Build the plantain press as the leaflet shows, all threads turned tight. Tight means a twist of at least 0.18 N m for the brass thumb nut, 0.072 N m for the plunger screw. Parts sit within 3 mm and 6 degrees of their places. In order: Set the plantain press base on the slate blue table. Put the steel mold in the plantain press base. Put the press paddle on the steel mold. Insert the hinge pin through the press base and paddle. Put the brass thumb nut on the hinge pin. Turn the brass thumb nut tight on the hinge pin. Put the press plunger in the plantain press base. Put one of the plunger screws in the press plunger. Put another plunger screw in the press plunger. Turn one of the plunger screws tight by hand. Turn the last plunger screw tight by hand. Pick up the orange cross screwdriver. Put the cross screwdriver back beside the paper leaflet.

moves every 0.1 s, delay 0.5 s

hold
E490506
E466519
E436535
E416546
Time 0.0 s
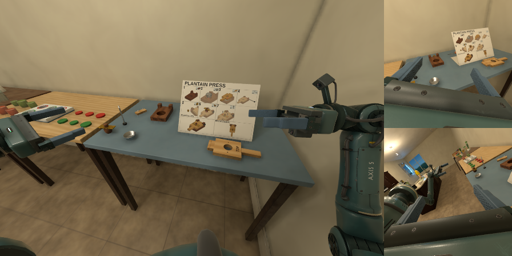C535 R541538318402507516518532593110e595596266 L409551337557507582578529444110e396601244 E506535

E417545
E440533
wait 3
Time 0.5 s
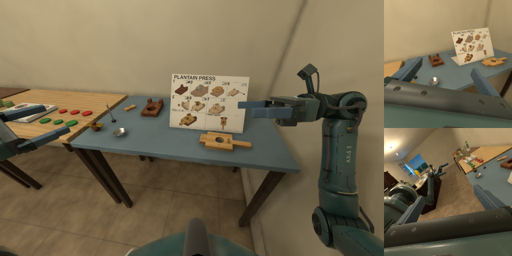C540 R526536324400507501503532595110e587594281 L394549322543507590585529457110e395600229 E497540

hold
hold
hold
hold
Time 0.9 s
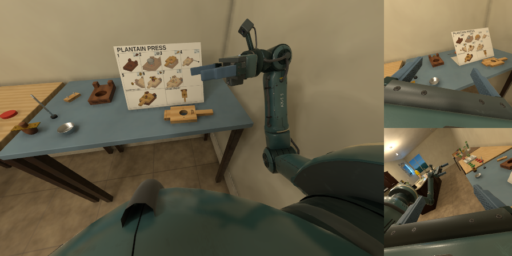C547 R502533330403507477480532593110e572591303 L374546295520507598593529478110e398597205 E483548

R500496500e500496500 L500496500e500496500
R500490500e500490500 L500490500e500490500
R500486500e500486500 L500486500e500486500
R500488500e500488499 L500488500e501488500
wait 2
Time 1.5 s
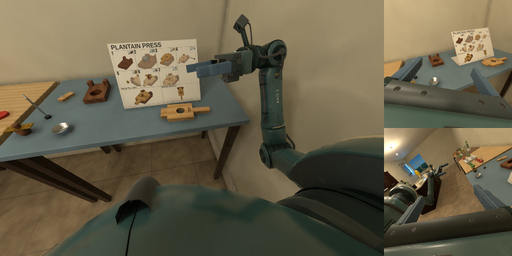C548 R501533330403507476479532592110e571591304 L373546294519507598594529480110e398597204 E482548

hold
hold
hold
hold
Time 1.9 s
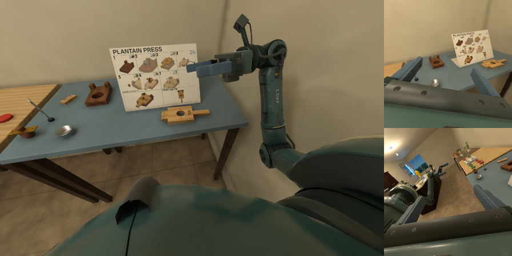C548 R501533330403507476479532592110e571592304 L373546294519507598594529480110e398597204 E482548

B502502500
B504505499
B507509498
B510512498
B513516498
B516519497
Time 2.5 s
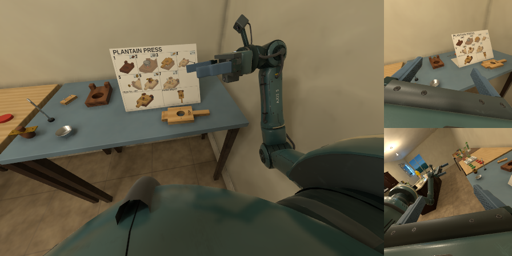C548 R501533330403507476479532592110e571591304 L373546294519507598594529480110e398597204 E482548

B518522496
B521525496
B523527496
B525530495
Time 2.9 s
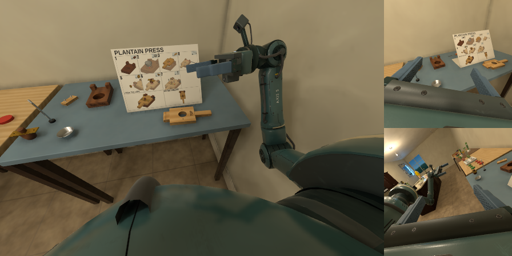C548 R501533330403507476479532592110e571591304 L373546294519507598594529480110e398597204 E482548

B527532495
B529534495
B530536495
B531537494
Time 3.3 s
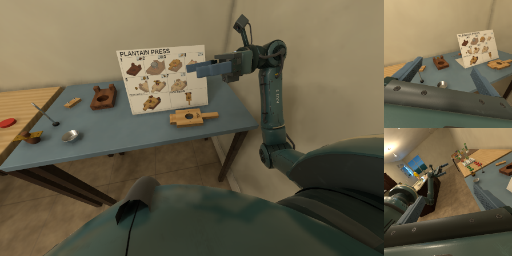C548 R501533330403507476479532592110e569591305 L373546294519507598594529480110e396597205 E482548

B533539493
B533539493
B533540494
B533540494
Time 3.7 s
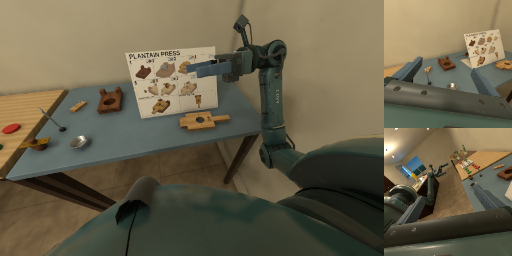C548 R501533330403507476479532592110e571591304 L373546294519507598594529480110e398597204 E482548

B533540494
B534540493
B533539493
B533539494
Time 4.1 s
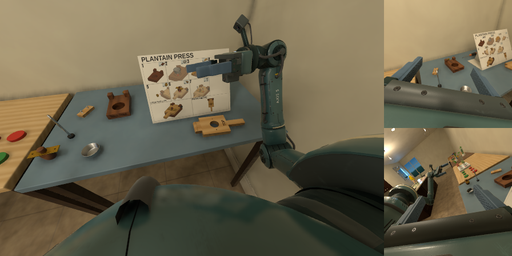C548 R501533330403507476479532592110e569591304 L373546294519507598594529480110e396597205 E482548

B531537495
B529535495
B528534494
B526531495
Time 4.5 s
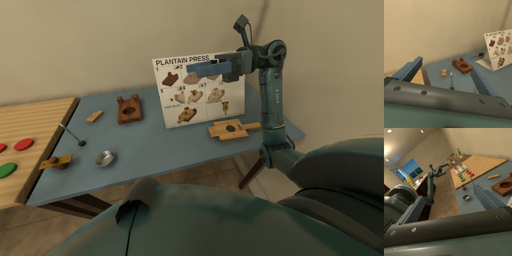C548 R501533330403507476479532592110e569591305 L373546294519507598594529480110e396597205 E482548

B524529495
B522526496
B520523496
B517520497
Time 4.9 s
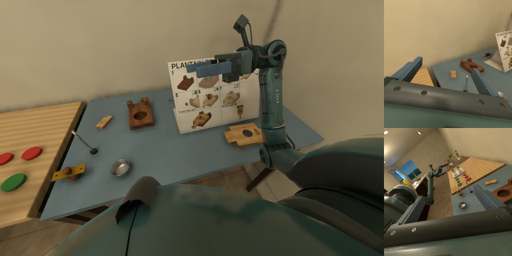C548 R501533330403507476479532592110e571591304 L373546294519507598594529480110e398597204 E482548

B515518497
B512515498
B509511498
B506508499
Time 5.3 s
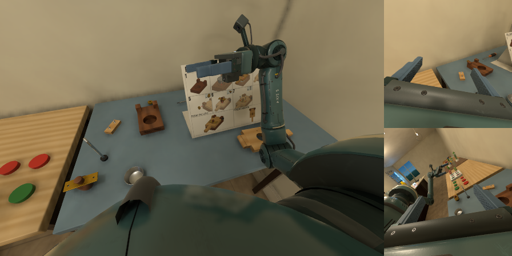C548 R501533330403507476479532592110e571591304 L373546294519507598594529480110e399597204 E482548

hold
hold
hold
hold
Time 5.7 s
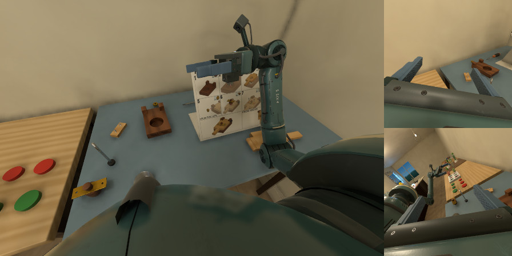C548 R501533330403507476479532592110e571591304 L373546294519507598594529480110e399597204 E482548

hold
hold
hold
hold
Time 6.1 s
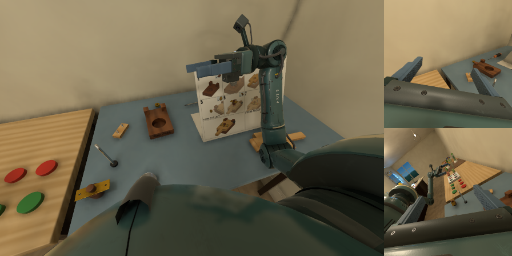C548 R501533330403507476479532592110e571591304 L373546294519507598594529480110e399597204 E482548

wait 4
R495506504499505496496
R490513508499511491489
R484521512498517486500
R481527515497521483492
R480531516497522481500e508494503
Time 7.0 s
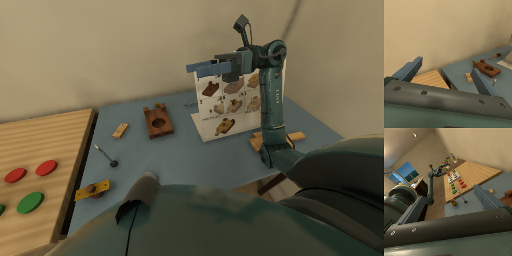C548 R501533330403507476479532592110e571591304 L373546294519507598594529480110e398597204 E482548

R481533516497523481492e502493506
R481535516497523481500e497493508
R482538516498523481493e492494509
R483542516498524480500e485495510
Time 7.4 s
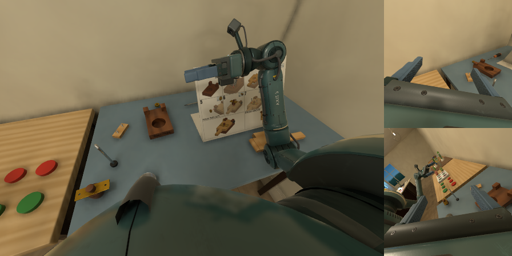C548 R495541335403524497506537593092e576590303 L373546294519507598594529480110e398597204 E482548

R484546515497524480492e478498509
R484550515497524480500
R484553515497524481493
R485553513498523481500e475494510
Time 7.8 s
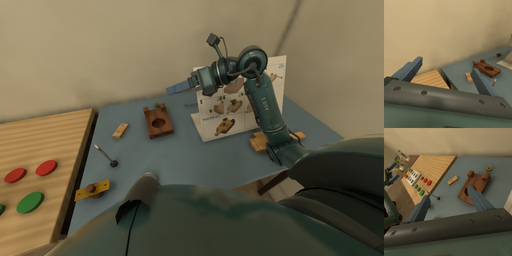C548 R487556341417550525545533583077e575587306 L373546294519507598594529480110e398597204 E482548

R487552511498521482496e479485515
R490544511498518485500e483481517
R492536510498514489500e485482514
R494525508499507494500e492485510
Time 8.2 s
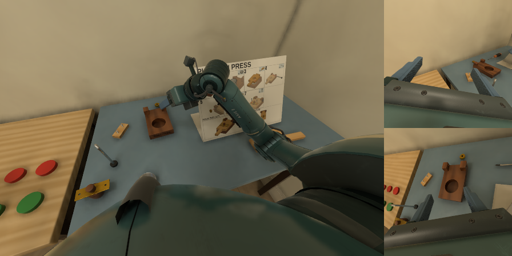C548 R480574347443569544574521563065e567587309 L373546294519507598594529480110e398597204 E482548

R496516507500503498500e499488508
R499508504e502493504
R500502502500500500500
hold
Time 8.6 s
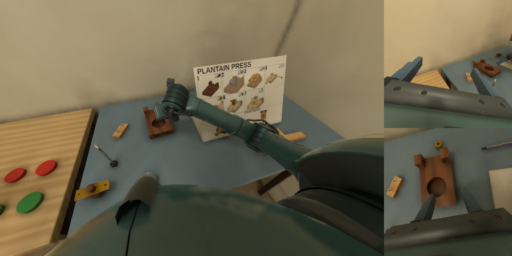C548 R475594352475581554592503538058e558582314 L373546294519507598594529480110e398597204 E482548

hold
R499500499
hold
hold
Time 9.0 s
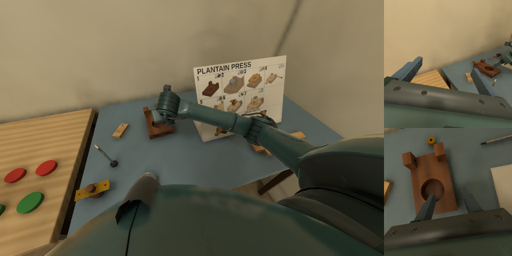C548 R474600354480582554594500534058e556578318 L373546294519507598594529480110e398597204 E482548

hold
R499506505500500500494e502496503
R497513510500499500487e503492505
R496517513e501495503
R496517513500500500495
